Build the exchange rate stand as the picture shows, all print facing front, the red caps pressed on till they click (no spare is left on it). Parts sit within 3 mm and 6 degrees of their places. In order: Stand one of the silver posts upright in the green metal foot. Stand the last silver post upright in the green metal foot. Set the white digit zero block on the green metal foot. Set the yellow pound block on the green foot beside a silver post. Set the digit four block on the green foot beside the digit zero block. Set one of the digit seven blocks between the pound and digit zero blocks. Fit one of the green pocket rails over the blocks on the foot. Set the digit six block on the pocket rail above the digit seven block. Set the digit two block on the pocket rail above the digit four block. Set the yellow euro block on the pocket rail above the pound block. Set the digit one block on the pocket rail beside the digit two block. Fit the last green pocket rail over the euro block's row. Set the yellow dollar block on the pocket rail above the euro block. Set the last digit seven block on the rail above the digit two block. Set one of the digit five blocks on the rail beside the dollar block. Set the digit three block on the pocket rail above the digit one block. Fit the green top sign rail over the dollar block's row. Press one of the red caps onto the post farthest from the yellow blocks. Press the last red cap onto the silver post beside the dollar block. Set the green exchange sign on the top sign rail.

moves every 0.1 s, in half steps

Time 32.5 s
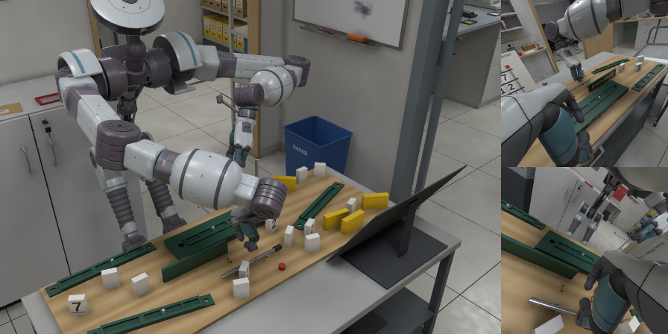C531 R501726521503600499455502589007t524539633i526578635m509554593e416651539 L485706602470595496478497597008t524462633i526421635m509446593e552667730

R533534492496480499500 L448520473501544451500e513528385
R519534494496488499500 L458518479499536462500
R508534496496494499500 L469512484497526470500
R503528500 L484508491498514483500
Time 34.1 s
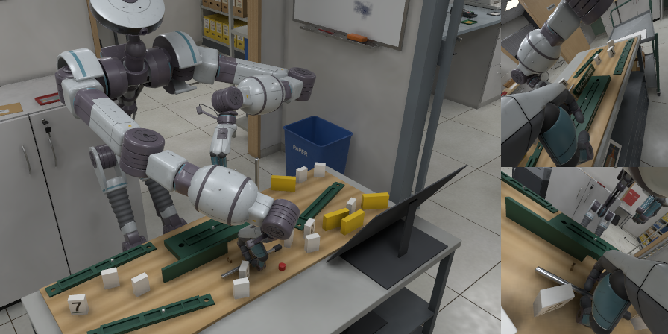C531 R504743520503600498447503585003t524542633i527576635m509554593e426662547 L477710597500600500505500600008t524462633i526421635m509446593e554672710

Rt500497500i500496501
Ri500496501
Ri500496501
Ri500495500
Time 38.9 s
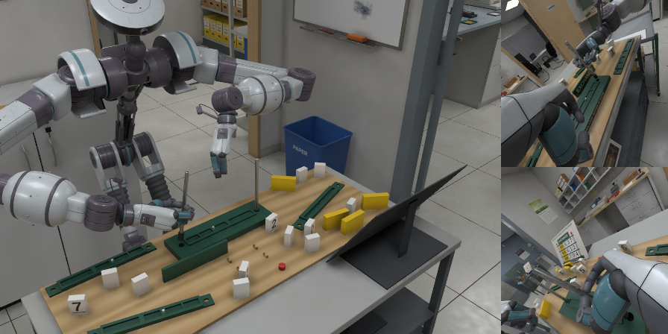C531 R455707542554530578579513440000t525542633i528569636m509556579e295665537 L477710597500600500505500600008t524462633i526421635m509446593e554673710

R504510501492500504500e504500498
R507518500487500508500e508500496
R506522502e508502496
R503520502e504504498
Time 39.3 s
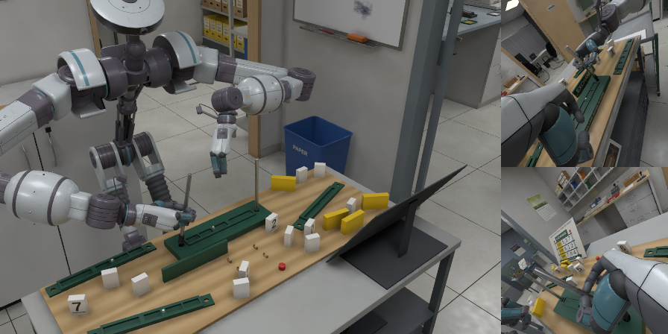C531 R456710542553536576579512439000t525542633i528569636m509556579e296666536 L477710597500600500505500600008t524462633i526421635m509446593e554673710

R500514500499500502500e503504500
R500508500
R502506501
R504506505
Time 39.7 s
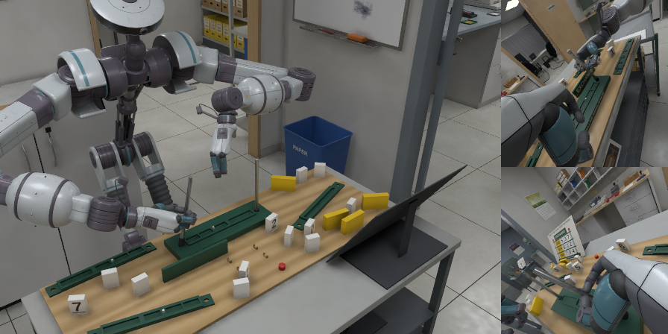C531 R456712542553537576579512439000t525542633i528569636m509556579e297667536 L477710597500600500505500600008t524462633i526421635m509446593e554672710

R502500501502502497500
R498500499506502495500
R493500492512500491500
R492498487516500489500e490552517
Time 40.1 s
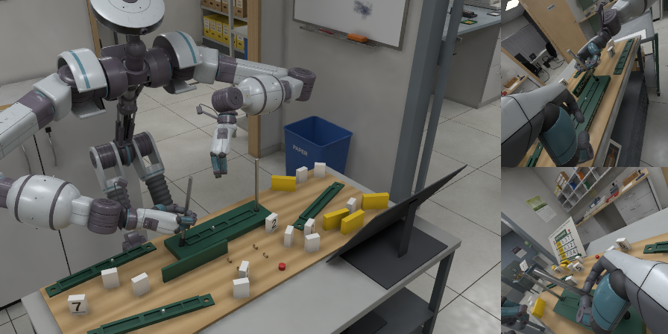C531 R456713542554534577579512439000t525542633i528569636m509556579e296670537 L477710597500600500505500600008t524462633i526421635m509446593e554672710

R489500482520500487500e488564523
R486502482520500487500e489564524
R487500480519502484500e491562526
R488502483518502486500e494560525
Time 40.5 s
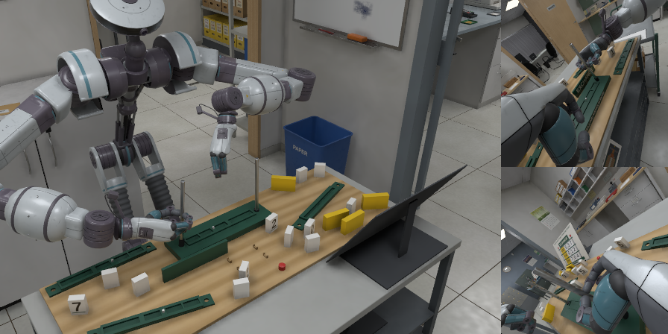C531 R453712539557519580580513441000t525542633i528569636m509556579e294682542 L477710597500600500505500600008t524462633i526421635m509446593e554673710

R489504484517500488500e498552523
R490504487512500491500e500540517
R496506492508500496500e500530513
R500506497
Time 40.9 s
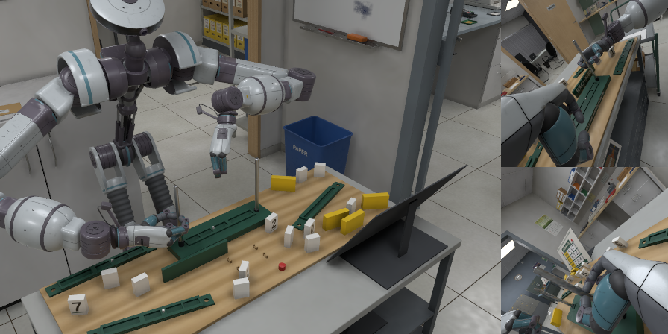C531 R451712536558507581580513442000t525542633i528569636m509556579e293690546 L477711597500600500505500600008t524462633i526421635m509446593e554673710

hold
hold
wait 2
Lt500501502i500498503m500500501
Lt500508510i498488513m499499514
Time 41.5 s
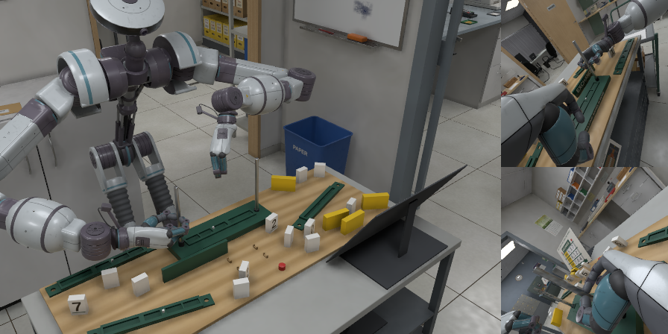C531 R451713536558507581580513442000t525542633i528569636m509556579e294691546 L477710597500600500505500600010t524463634i526420637m509446594e554673710

Lt500527519i498471519m498488538
Lt500540518i502458514m497453555
Lt499540508i505465504m498429544
Lt498524500i506483500m499439521
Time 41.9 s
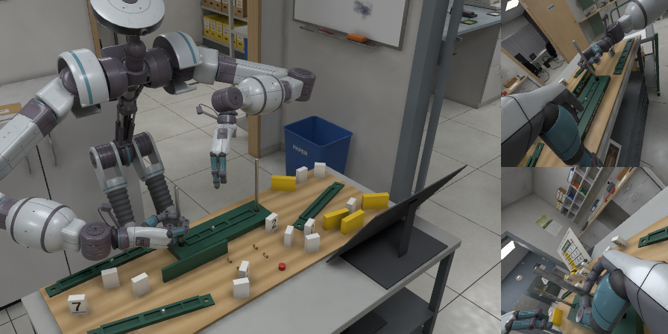C531 R451713536558507581580513442000t525542633i528569636m509556579e294691546 L477710597500600500505500600104t524506653i528375654m505390654e554673710

Lt498511498i503493499m500472503
Lt498505499m500489500
hold
R500506500 L502494491498506499500t500491501i500506501m500504500
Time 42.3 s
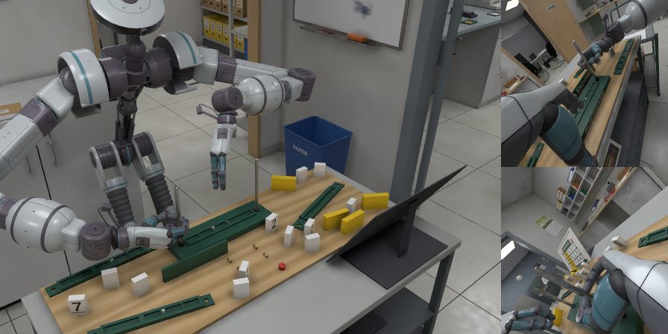C531 R451713536558507581580513442000t525542633i528569636m509556579e294691546 L477710597500600500505500600119t521514652i530370654m505371655e554673710

R500516500e501520508 L508482473498518496500t500487502i500509501m500510500
R500520500t501504498i500496498 L515466449496532495500t500485501i500511501m500511500
Rt500499500i500499500 L521454428495544494500t500489500i500510500m500510500
Ri500501500 L527446413493554492500t500491500i500510500m500510500
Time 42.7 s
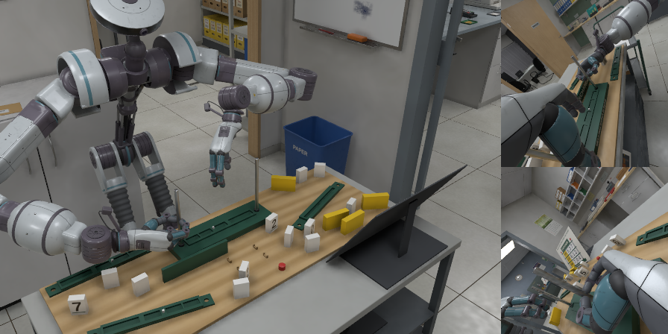C531 R451715536558506581580513442001t524541634i528569636m509556579e294694547 L481703586504600496530502595090t522496654i530385655m505385655e555670704

L533448405490560493500t500491500i500510500m500510500e503476440
Rt501500500i500501500 L543456402489562494500t500490500i500510500m500510500
Rt500499500i500501500 L549468404489562494500t500490500i500510500m500511500
R493496490t500495500i499505499m500500501 L560484410491564496500t500491500i500510500m500511500
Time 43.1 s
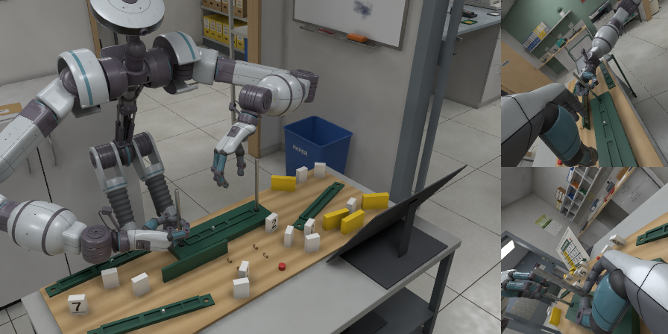C531 R451715536558507581580513442003t525540634i528571636m509556579e294694547 L489695566505599487567506574066t522484654i530398655m505398655e555667691

R480486473497498500500t500493500i499510499m500499506e494502505 L569500417494566498500t500491500i500510500m500511500
R473476452488492506500t500495500i499508500m500498509e500494497 L581518428497564500500t500492500i500511500m500511500
R471466441471480518500t500499500i499504500m500498509e519484482 L588532439500564500500t500491500i500511500m500511500
R475460434456470529500t500503500m500500507e538466463 L599544454501564498500t500491500i500506500m500506500
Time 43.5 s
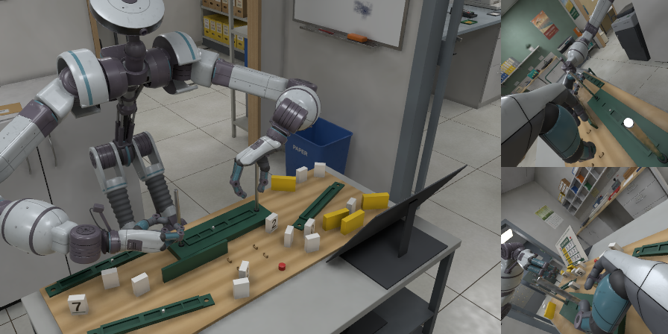C531 R446710526549521584584512448011t524535634i526579635m509553588e294693546 L506699552497599485593508536042t522474654i530412655m505412655e551671675

R478462439446464532500m500501505e549452451 L606550469505564496500t500497500i500505500m500505500
R479466447443462530500 L609552484509562494500t500496500
R480466457441462526500 L606550495510560493500t500497499i500505499m500503499
R478466466440462520500m500500501 L605544503512558491500t500498500i500501500m500501500
